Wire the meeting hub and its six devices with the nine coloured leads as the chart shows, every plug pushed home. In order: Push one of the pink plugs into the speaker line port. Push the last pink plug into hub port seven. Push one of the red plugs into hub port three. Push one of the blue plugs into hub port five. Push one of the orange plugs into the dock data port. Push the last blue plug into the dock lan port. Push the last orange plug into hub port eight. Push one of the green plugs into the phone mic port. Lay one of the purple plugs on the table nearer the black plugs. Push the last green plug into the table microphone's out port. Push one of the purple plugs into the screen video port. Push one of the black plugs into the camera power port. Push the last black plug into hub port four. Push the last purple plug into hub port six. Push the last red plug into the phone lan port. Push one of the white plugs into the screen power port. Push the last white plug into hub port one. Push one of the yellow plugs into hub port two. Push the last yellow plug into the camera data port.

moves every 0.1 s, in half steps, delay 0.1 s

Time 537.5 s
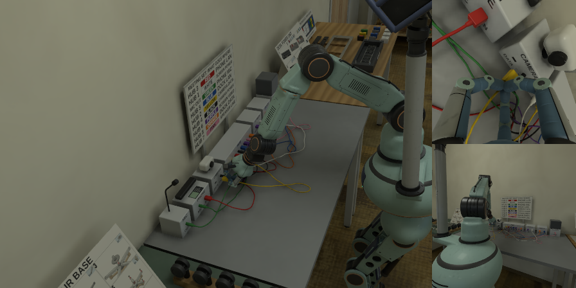C533 R486779604446580526509475596001t500492633i505504630m492507633e565656593

R496516500
R498506501m510492492
hold
R500502500
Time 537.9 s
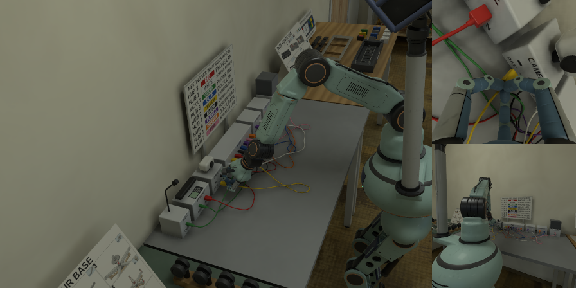C533 R484782604446580526508475596001t500492633i505504631m492507633e564658593

hold
hold
hold
R496502501501500504500
R490502502501500508500
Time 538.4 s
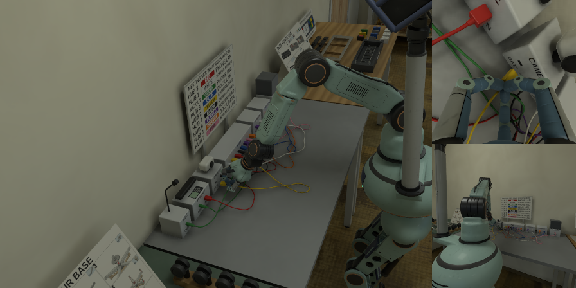C533 R484782604445580526508475596001t500492633i505504631m492507633e564658593

R487502500499500509500
R489502498499500509500
R491502499500500506500
R492500501
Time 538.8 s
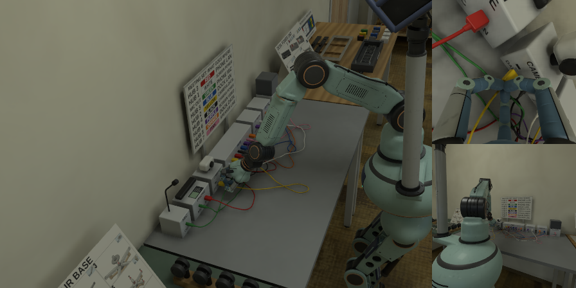C533 R482782604441576526510475596001t500492633i505504631m492507633e563660593

R491500505
R489500506
hold
Rt500509494i492495494m511492491
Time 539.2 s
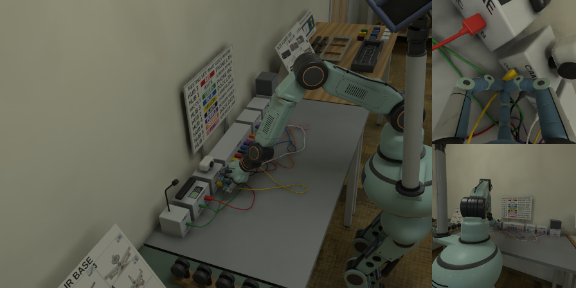C533 R480782605440576526510475596001t500492633i505504631m492507633e562661594

Rt500510492i491494492m512491489
Rt500511492i490493492m514490488
R496500501
R493500503
R489502506
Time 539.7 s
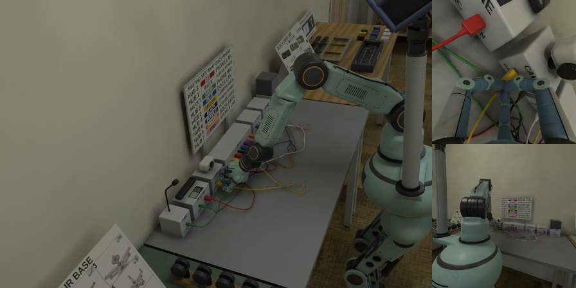C533 R480782605440576526510475596001t500492633i505504631m492507633e562661594

R488500507
R485500506
R483500506
R486500507
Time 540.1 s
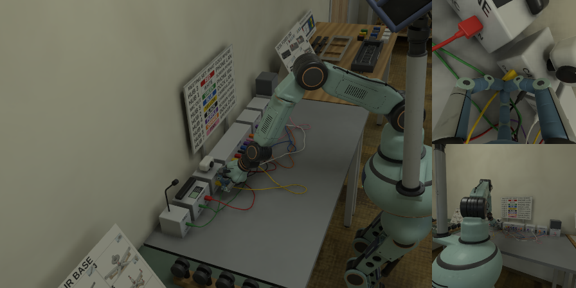C533 R479782606440576526510475596001t500492633i505504630m492506633e562661594

R484500508
R480500510
R478500510
R498502501
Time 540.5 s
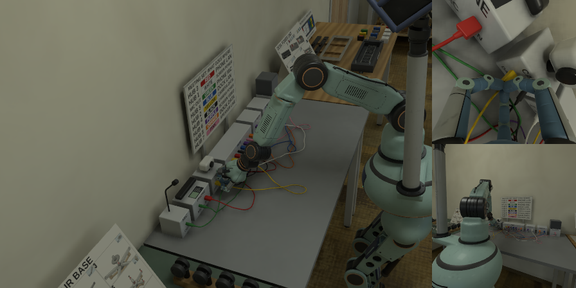C533 R478782606441576525509475596001t500491633i505503630m491506633e562662594

hold
hold
hold
hold
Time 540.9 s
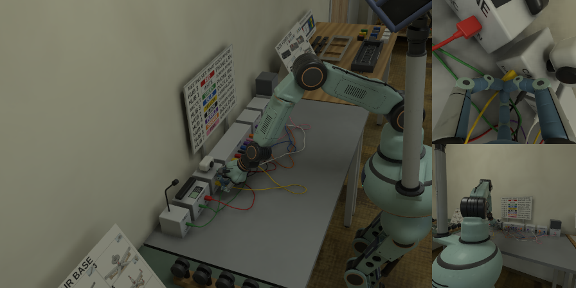C533 R479782606440576526510475596000t500492633i505503630m492506633e562661594

hold
R498500501
R500500500
R502500499
hold
Rt500509494i494496495m510493491
hold
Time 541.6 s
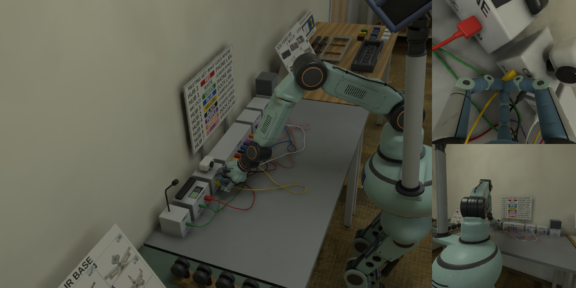C533 R479782606440576526510475596001t500492634i505504631m492506634e562661594

hold
Rt500505496i497498497m507495494
Rt500498498i504501500m500499497
Rt500493499i508504502m495501499
Rt500492499i508504502m494502499
Rm494502501
Rt500498500i504502501
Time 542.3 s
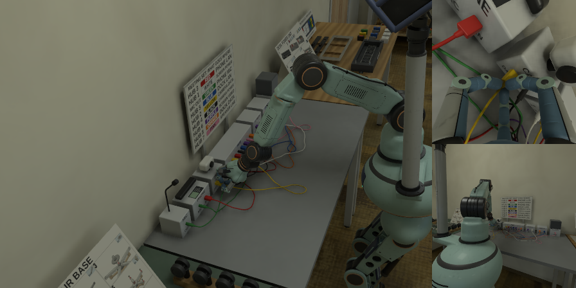C533 R479782606440576526510475596013t500485632i512507632m488507632e562661594

Ri501501501m497502501
Rt500496500i504503500m494504500
R504494499i504502500m493504500
R511486496m494504500
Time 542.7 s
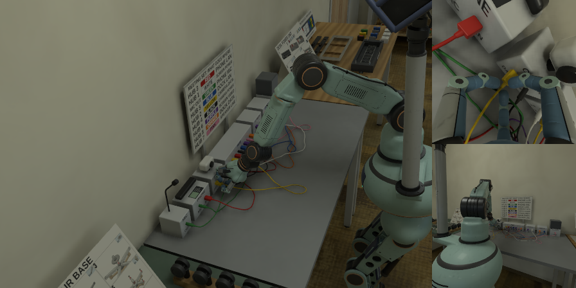C533 R479782606440576526510475596021t500482632i515509633m483509632e562661594

R519476493500498500500
R526466488499496498500m500501500
R535454485499496498500m503499500
R544446481499496498500m503498500
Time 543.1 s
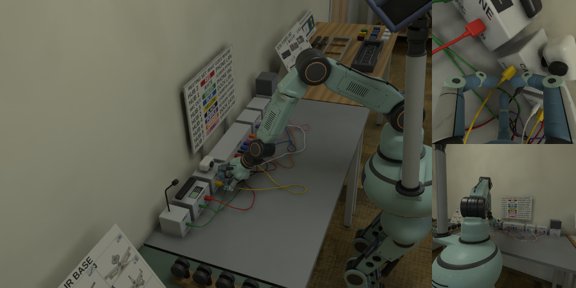C533 R484776603440576524508475597027t500480632i518510633m479512632e567653593

R553434476500494500500
R560424473500494500500
R563420470498494501500
R565420469499492503500
